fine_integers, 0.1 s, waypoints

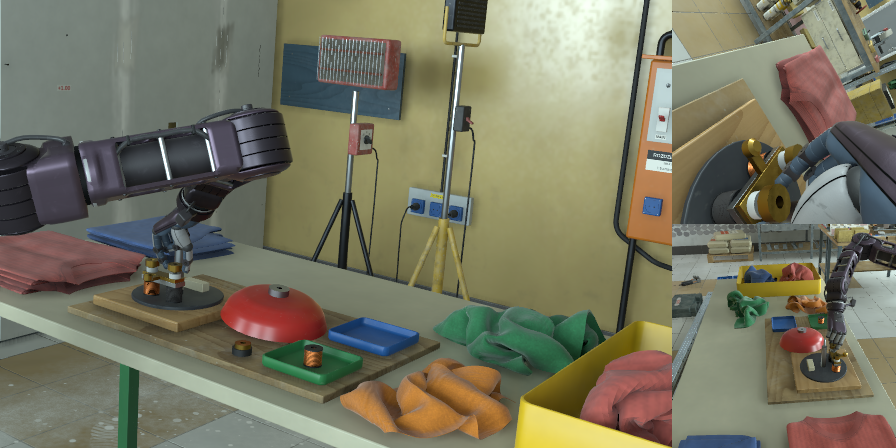R 498 -54 104, 26 0 -97, -5 100 -2, 17, tips 13 19 104, 14 60 106, 5 38 53, -8 35 47, -18 35 43. Base. Camera -645 -1061 505, 84 51 -20, 53 -85 7
49832,-5368,10378,-695,28757,-141,1730,1350,1878,10428,1385,5974,10559,525,3762,5297,-799,3477,4721,-1826,3524,4253,0,0,0

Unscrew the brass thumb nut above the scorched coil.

49723,-5233,10427,4230,28470,-701,1832,1343,1806,10430,1285,6087,10560,525,3647,5930,-799,3377,5221,-1776,3361,4676,25,-7,-3
